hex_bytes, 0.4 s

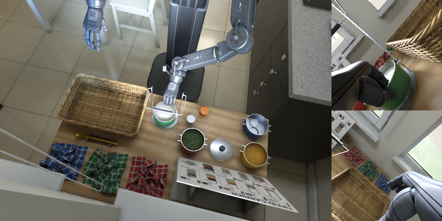R -219 672 612, 0 100 0, -22 0 -98, 81, tips 13 -10 103, 18 89 104, 3 90 105, -11 90 102, -24 88 86. L 51 1018 518, -5 94 -34, 39 33 86, 0, tips 14 -34 104, 17 -46 105, 4 -44 105, -10 -45 102, -22 -49 91. Base. Camera 1069, 4 91 42, 100 -4 0

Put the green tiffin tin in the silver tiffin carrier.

7FF806803800800800000800800800800800800800800800800800800800800800800800800800800800F278098A982E8047738207FE79A8157FC7B18127FE7C3807800800800
